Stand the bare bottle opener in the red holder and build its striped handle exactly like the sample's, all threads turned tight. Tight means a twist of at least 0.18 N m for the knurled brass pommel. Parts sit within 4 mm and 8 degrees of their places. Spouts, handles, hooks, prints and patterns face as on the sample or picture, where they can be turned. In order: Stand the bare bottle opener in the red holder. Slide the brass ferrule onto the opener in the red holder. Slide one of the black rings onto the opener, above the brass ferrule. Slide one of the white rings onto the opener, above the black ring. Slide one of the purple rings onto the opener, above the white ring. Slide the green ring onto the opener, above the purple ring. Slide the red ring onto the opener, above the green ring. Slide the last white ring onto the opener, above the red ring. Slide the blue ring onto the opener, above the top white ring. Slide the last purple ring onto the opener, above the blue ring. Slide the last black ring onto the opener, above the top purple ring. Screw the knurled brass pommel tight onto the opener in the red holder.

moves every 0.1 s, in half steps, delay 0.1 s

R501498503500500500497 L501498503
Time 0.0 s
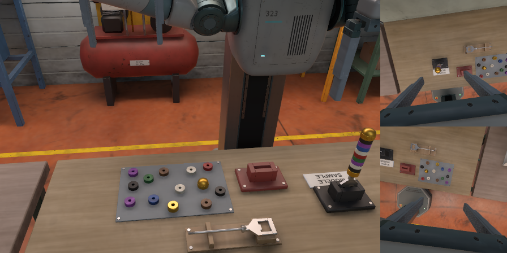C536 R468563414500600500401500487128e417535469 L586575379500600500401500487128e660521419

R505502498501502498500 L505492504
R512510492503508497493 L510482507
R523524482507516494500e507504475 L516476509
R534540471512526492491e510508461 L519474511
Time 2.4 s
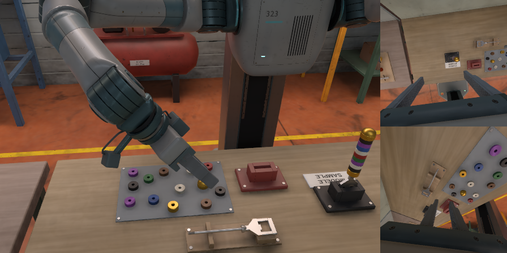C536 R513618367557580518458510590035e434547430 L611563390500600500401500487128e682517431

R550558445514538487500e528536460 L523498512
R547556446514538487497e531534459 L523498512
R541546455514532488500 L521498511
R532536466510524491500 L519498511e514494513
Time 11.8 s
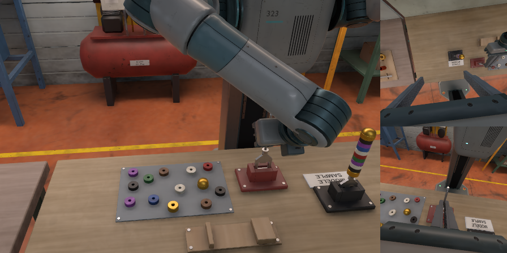C536 R546616397494571570600499510005e488536398 L617562393500600500401500487128e688516435

R498512504
R499510502
R499510502
R501512503
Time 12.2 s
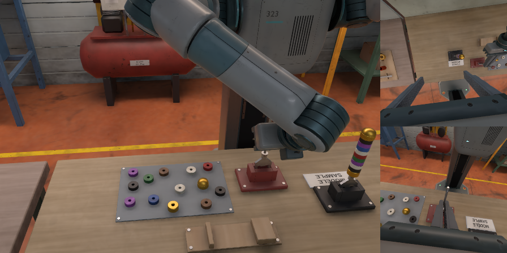C536 R546619397494571570600499510005e488537398 L617562393500600500401500487128e688516435

R501512503
hold
hold
hold
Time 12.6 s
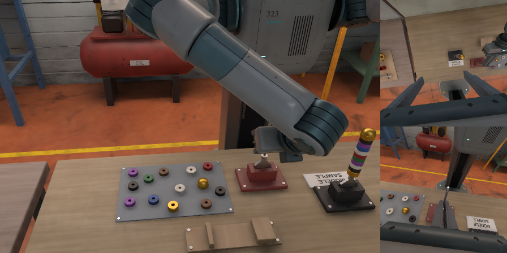C536 R547620397493571570600500510005e489538397 L617562393500600500401500487128e688516435

R499498502500500500500
hold
hold
R499498502
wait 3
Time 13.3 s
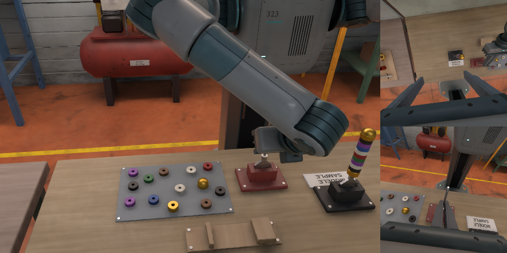C536 R547620397493571570600500510005e489539397 L617562393500600500401500487128e688516435

hold
hold
R499498502500500500529
hold
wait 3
